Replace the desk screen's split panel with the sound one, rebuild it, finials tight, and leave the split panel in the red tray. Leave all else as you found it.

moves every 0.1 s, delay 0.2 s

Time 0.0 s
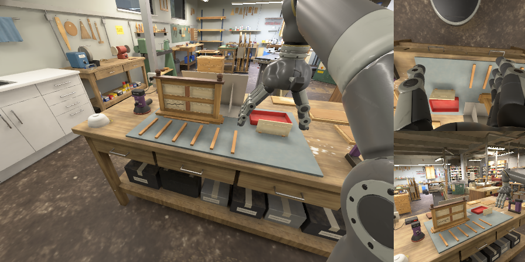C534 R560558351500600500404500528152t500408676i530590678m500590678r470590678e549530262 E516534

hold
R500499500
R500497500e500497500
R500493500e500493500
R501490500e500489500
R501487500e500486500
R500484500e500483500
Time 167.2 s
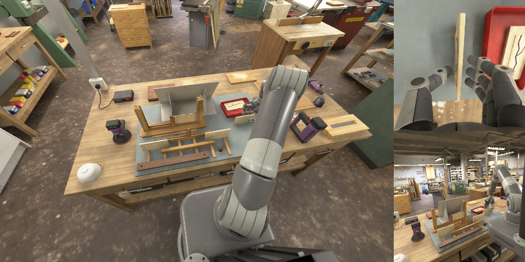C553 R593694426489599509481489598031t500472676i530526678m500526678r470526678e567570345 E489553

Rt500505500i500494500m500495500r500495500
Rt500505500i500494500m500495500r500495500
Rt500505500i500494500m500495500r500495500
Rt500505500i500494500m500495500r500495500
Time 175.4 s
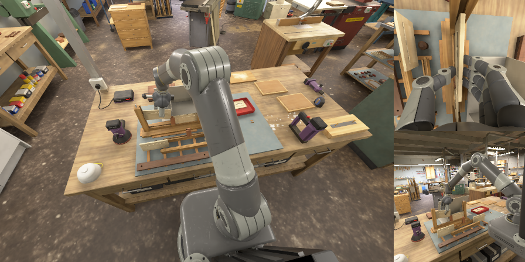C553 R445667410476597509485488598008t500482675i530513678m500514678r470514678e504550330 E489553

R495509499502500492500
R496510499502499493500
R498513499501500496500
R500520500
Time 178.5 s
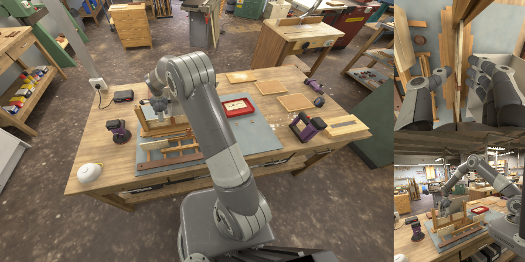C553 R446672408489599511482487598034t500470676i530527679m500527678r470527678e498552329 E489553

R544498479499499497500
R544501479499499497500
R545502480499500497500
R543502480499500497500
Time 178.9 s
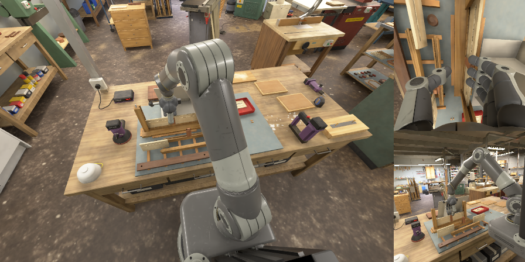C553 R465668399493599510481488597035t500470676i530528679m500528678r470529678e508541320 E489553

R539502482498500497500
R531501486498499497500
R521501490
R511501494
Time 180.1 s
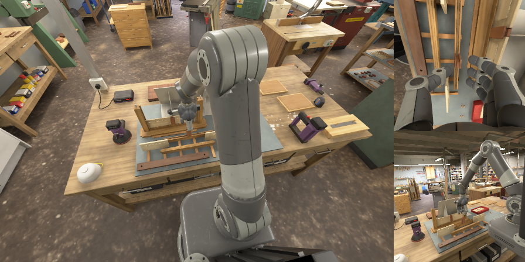C553 R488670389498600508479491597035t500470676i530528679m500528678r470529678e515535314 E489553

R500527500
R500528500
R500527500
R500527499
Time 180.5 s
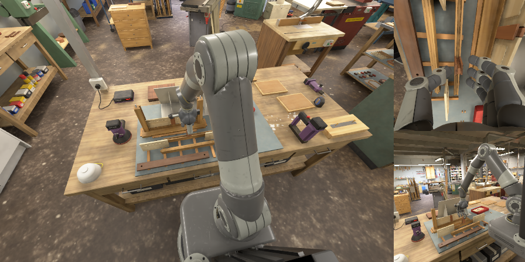C553 R488679389498600508479492598035t500470676i530528679m500528678r470529678e513539319 E489553

R500527499
R500526500
R501523500
R501517500
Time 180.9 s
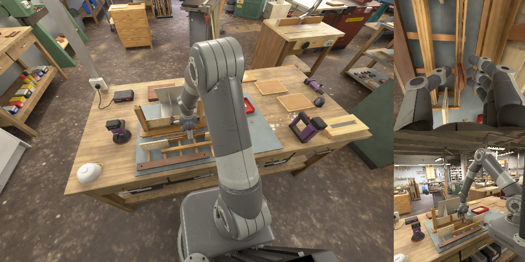C553 R488692389498600508479492598035t500470676i530528679m500528678r470529678e510545326 E489553

R500510500
hold
hold
hold
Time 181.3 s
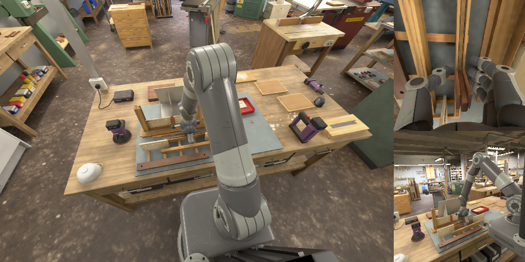C553 R488700389498600508479492598035t500470676i530528679m500528678r470529678e509549331 E489553

Rt500505500i500494499m500495500r500495500
hold
Rt500505500i500494500r500495500
Rt500505500i500495500m500495500r500495500
Rt500505500i500495500m500495500r500495500
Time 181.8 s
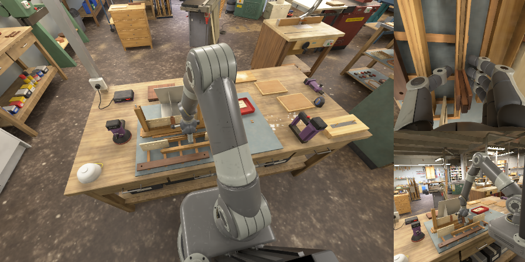C553 R488700389498600508479491597028t500473676i530524678m500525678r470525678e509549331 E489553

Rt500505500i500495500r500495500
Rt500505500i500495500m500495500r500495500
Rt500501500i500499500m500495500r500495500
Rm500495500r500499500
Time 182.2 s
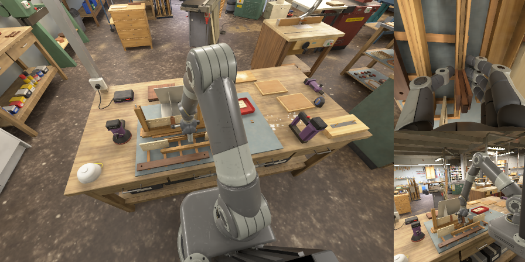C553 R488700389498600508479491597019t500477676i530519678m500520678r470520678e509549331 E489553

Rt500506498i500496499m500498499r500497499
Rt500516494i500492497m500495497r500493497
Rt500524490i500487496m500491496r500489496
Rt500525489i500487495m500489496r500488495
Ri500486495m500488496r500487495
hold
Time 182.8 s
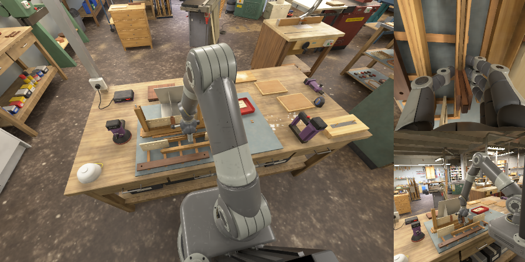C553 R488700389498600508479491597014t500480676i530518678m500518678r470518678e509549331 E489553

hold
R500496500
R500492500
R500486500
R500481500
R500474499
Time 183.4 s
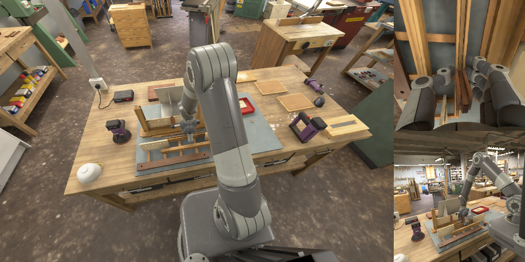C553 R488698389498600508479491597014t500480676i530517678m500518678r470518678e509548330 E489553

R500468500
R501463500
R500460500
R498460501500500499500
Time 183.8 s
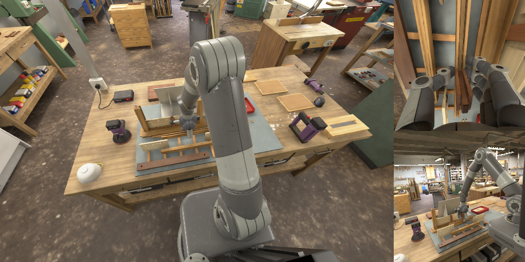C553 R488687389498600509479491597014t500480676i530517678m500518678r470518678e511542324 E489553

R496462502
R495464503
R495465503500500499500
R495465503
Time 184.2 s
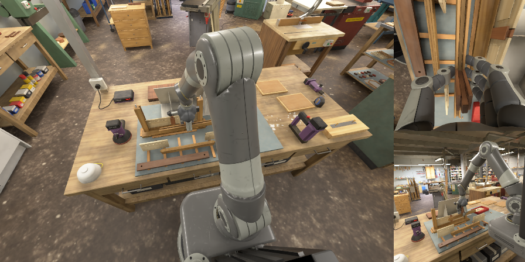C553 R487668389498600509479491597014t500480676i530517678m500518678r470518678e515534312 E489553

R495465503500500499500
R495466503
R495466503500500499500
R493466504
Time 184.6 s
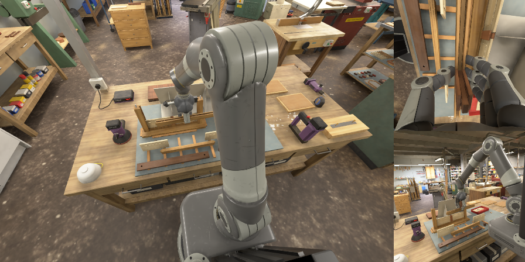C553 R485655390499600509479491597014t500480676i530517678m500518678r470518678e516532307 E489553

R489469506500500499500
R482475509
R476483513500500499500
R472491516
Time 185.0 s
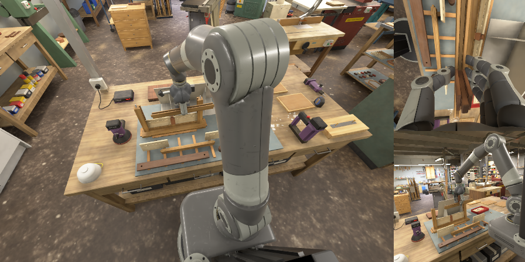C553 R481640392500600510479491597014t500480676i530517678m500518678r470518678e517530304 E489553

R470497518500500499500
R473500521
R476500523
R483500524
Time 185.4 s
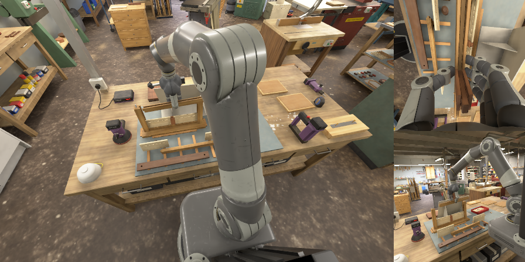C553 R470635399502600509479491597014t500480676i530517678m500518678r470518678e511534309 E489553

R489500523
R493503519
R495506514
R497507508
